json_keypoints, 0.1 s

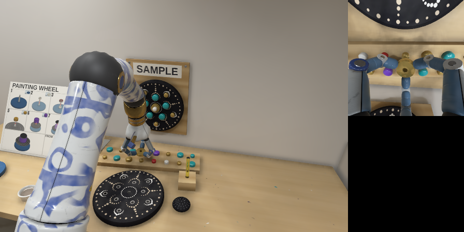R 577 146 855, 12 3 -99, 21 98 6, 32, tips 0 -25 131, 20 11 131, -21 12 131. Base. Camera -44 -263 1377, 82 36 -44, 41 -91 1
{"arm": {"points": [562.3, 142.0, 974.4, 571.6, 120.2, 853.8, 582.5, 171.4, 856.8], "thumb": [0.0, -24.9, 131.5], "index": [20.5, 11.2, 130.8], "middle": [-21.2, 12.0, 131.3]}, "base": [0.0, 0.0, 0.000]}

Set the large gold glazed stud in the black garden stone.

{"arm": {"points": [498.7, 122.4, 982.9, 522.2, 111.8, 864.2, 530.0, 148.2, 868.4], "thumb": [0.0, -19.9, 129.1], "index": [12.5, 8.1, 126.8], "middle": [-11.5, 7.2, 125.9]}, "base": [0.0, 0.1, 0.000]}
